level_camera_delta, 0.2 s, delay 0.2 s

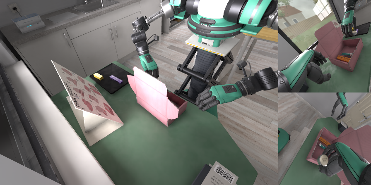R 18 514 627, -11 99 6, 55 11 -83, 38, tips 15 21 124, 21 74 125, 4 75 125, -12 69 122, -27 72 109. L 236 492 398, -38 92 10, 92 37 11, 40, tips 15 -19 124, 21 -74 126, 4 -74 125, -13 -75 121, -28 -76 109. Base. Camera 643, -6 71 70, 100 9 0

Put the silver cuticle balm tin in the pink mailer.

R538556454499486500485t501516497i500493499m500493498r500501500l500500500 L500500500t500500500l500501500 B500500500
